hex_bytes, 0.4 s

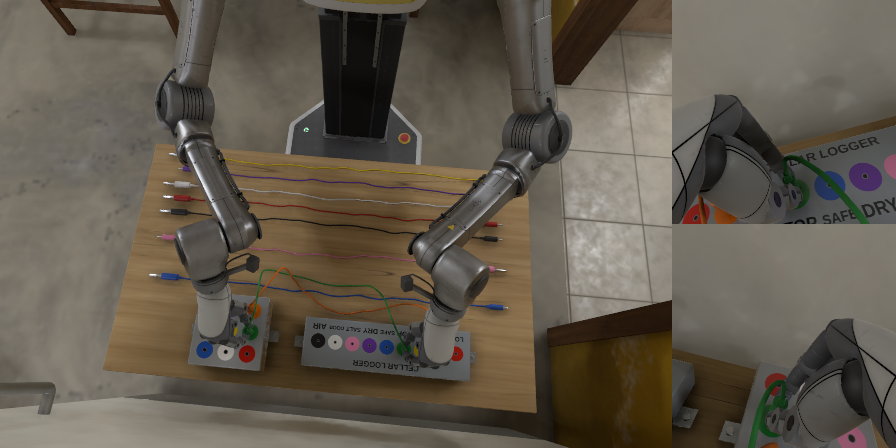R -188 954 88, 32 95 -9, -26 0 -96, 0, tips 17 40 133, 17 64 135, 7 48 68, -11 47 60. L 138 977 53, -32 95 -2, -7 -1 100, 0, tips 17 -40 133, 17 -61 136, 7 -49 68, -11 -46 60. Base. Camera 1045, -1 95 31, 100 1 0

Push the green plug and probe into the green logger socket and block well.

7F47FC821800800800FBA7BE60E9027A19E29088008008008008008007F4808829800800800FE57BE9EE8F6797601927800800800800800800800800800
